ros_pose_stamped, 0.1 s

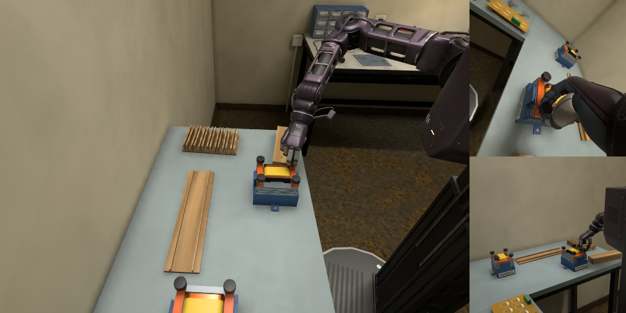R 417 13 115, 0 0 -100, 12 99 0, 16, tips 7 27 103, 20 53 105, 6 57 106, -8 34 52, -17 33 47. Base. Camera 382 652 662, 25 -71 -66, -94 -34 1
pose: {position: {x: 0.4166, y: 0.0128, z: 0.1150}, orientation: {x: -0.058, y: -0.998, z: 0.000, w: 0.001}}
gripper: {position: 0.0155}
thumb: {thumb_x: 0.0065, thumb_y: 0.0269, thumb_z: 0.1034}
index: {index_x: 0.0204, index_y: 0.0534, index_z: 0.1052}
middle: {middle_x: 0.0056, middle_y: 0.0566, middle_z: 0.1055}
ring: {ring_x: -0.0084, ring_y: 0.0337, ring_z: 0.0524}
little: {little_x: -0.0175, little_y: 0.0329, little_z: 0.0473}
base: {forward: 0.0000, left: 0.0000, turn_left: 0.000}

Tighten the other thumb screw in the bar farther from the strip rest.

pose: {position: {x: 0.4168, y: 0.0125, z: 0.1158}, orientation: {x: -0.171, y: -0.985, z: 0.001, w: 0.001}}
gripper: {position: 0.0005}
thumb: {thumb_x: 0.0191, thumb_y: 0.0549, thumb_z: 0.0899}
index: {index_x: 0.0172, index_y: 0.0383, index_z: 0.0998}
middle: {middle_x: 0.0046, middle_y: 0.0376, middle_z: 0.0971}
ring: {ring_x: -0.0085, ring_y: 0.0337, ring_z: 0.0510}
little: {little_x: -0.0169, little_y: 0.0329, little_z: 0.0461}
base: {forward: 0.0001, left: -0.0001, turn_left: 0.000}
